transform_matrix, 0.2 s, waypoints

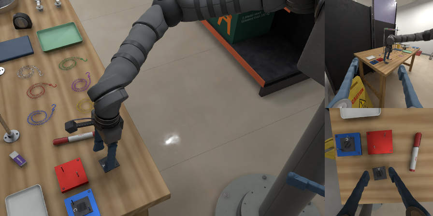R 613 -362 52, 19 -2 -98, -10 -100 0, 62. L 414 87 257, 57 -82 -8, -82 -55 -16, 124. Camera 770 135 867, -38 -51 -77, -80 60 0
right matrix: 0.976 -0.099 0.192 0.613 -0.097 -0.995 -0.020 -0.362 0.193 0.001 -0.981 0.052; gripper: 0.062
left matrix: -0.086 -0.820 0.566 0.414 -0.153 -0.551 -0.820 0.087 0.984 -0.157 -0.079 0.257; gripper: 0.124

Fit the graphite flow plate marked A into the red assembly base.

right matrix: 0.977 -0.090 0.192 0.611 -0.088 -0.996 -0.019 -0.362 0.193 0.001 -0.981 0.034
